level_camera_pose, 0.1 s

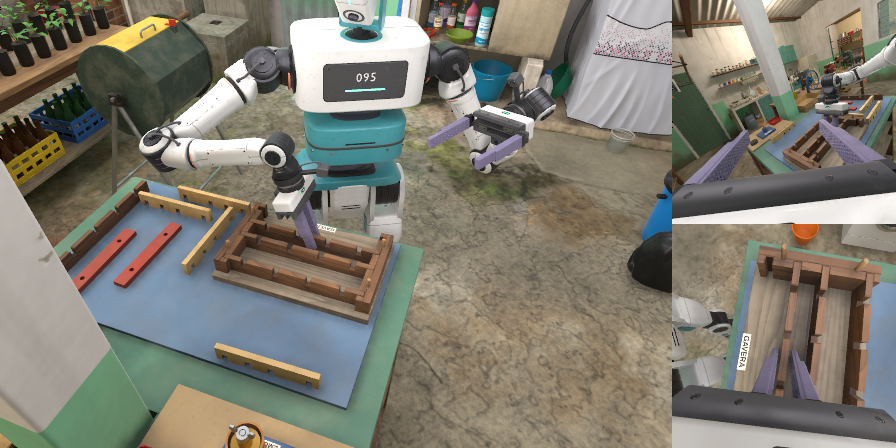R -40 784 783, 28 95 -10, -32 0 -95, 21. L 266 529 802, -82 14 -56, -53 19 83, 128. Base. Camera 1701, 1 68 73, 100 -2 0
R490696446528595490468500405021 L566632450418514444447519583128 B500500500

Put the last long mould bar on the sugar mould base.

R490693446
